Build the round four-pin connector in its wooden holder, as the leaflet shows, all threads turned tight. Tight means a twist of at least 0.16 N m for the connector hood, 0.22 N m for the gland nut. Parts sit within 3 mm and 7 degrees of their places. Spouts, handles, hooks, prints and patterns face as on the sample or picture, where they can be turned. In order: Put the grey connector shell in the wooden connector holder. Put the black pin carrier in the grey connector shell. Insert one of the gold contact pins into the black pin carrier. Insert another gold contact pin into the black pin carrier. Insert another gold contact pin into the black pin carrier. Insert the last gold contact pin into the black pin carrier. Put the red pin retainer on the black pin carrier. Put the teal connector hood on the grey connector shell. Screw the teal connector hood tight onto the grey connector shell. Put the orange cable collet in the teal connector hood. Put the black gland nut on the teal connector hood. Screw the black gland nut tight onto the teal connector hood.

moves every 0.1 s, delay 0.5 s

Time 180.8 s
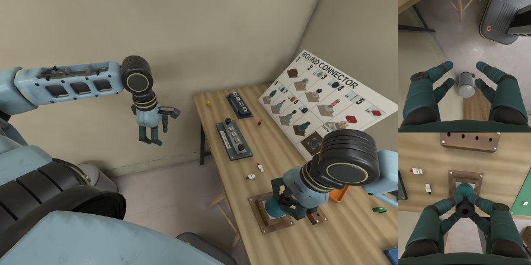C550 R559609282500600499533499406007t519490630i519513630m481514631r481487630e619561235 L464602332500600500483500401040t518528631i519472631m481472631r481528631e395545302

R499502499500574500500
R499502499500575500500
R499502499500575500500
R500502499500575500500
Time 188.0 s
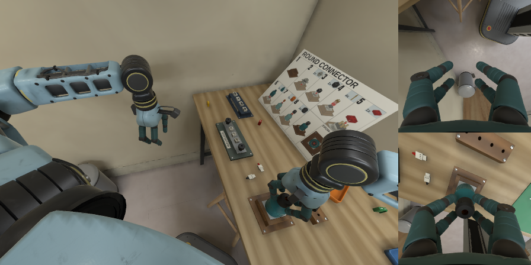C550 R559610282500600500565499424027t519478631i519522631m481522631r481478631e619560235 L464602332500600500483500401040t518528631i519472631m481472631r481528631e395545301

hold
Ri500496500m500495500
Rt500505500i500496500m500495500r500505500
Rt500505500i500496500m500495500r500505500
Ri500496500m500499500r500502500
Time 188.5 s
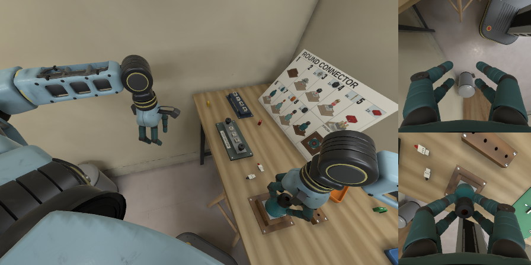C550 R559610282500600500567499426026t519479631i519521631m481521631r481479631e619560235 L464602332500600500483500401040t518528631i519472631m481472631r481528631e395545301

Rt500499500i500496500r500499500
Rt500501499i500499500m500497499r500502499
Rt500505498i500494498m500490497r500509497
Rt500510496i500488495m500485494r500515494
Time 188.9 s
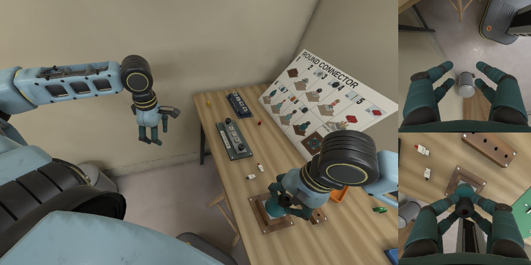C550 R559609282500600500567499426015t519485631i519516631m481516631r481484631e619560235 L464602332500600500483500401040t518528631i519472631m481472631r481528631e395545301

R500500499t500512496i500484493m500482493r500518493
Rt500509497i500487495m500486494r500514495
Ri500488495
Rm500486494r500513495
Ri500487494
hold
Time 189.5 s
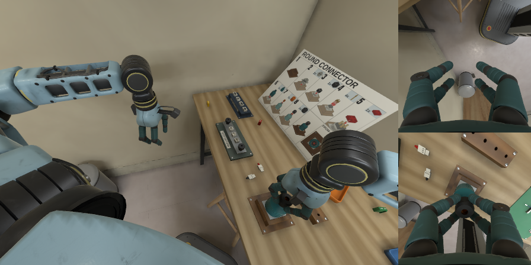C550 R559609282500600499567499426010t519487630i519513630m481514631r481486631e619560235 L464602332500600500483500401040t518528631i519472631m481472631r481528631e395545301

Rm500485494r500514494
Rt499508497r500515494
R500500499500504500500i500486494m500484493r500515493
R500500499500523500500
R500501499500545500500
R500501499500562500500
R500501499500570500500
R500501499500573500500e500502499
R500500499500574500500
